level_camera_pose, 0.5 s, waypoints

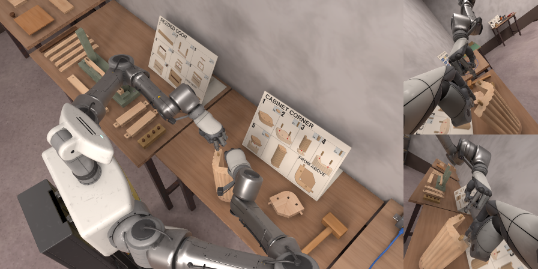R -18 1246 622, -6 97 24, -21 -25 95, 0, tips 22 47 87, 19 50 134, 7 47 80, -11 44 71. L -70 1245 706, 18 97 -16, -72 24 65, 0, tips 22 -48 87, 18 -55 135, 6 -47 80, -11 -43 72. Camera 1572, -9 85 52, 99 10 0
R495811406494597524479475595000t500500500i500500500m500500500r500500500 L482811426518597484428524565000t500500500i500500500m500500500r500500500

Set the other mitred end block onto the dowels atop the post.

R497802396494597524479475595000t500501500i500502501m500499500 L474802432518597484428524565000t500500501i500503499m500499501
